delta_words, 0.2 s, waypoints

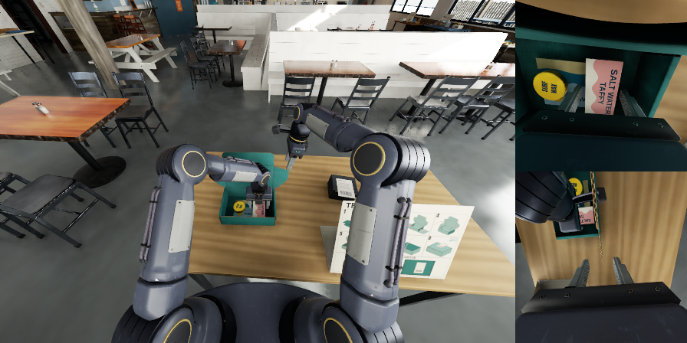R 130 495 528, -14 99 0, 3 0 100, 44. L 6 705 451, 0 100 0, 100 0 -2, 70. Base. Head 0 46. Camera 744, 0 72 69, 100 0 0

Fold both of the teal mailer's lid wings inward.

R right 0 L left 1 up 31 tipaway 0 B500500500 E500500
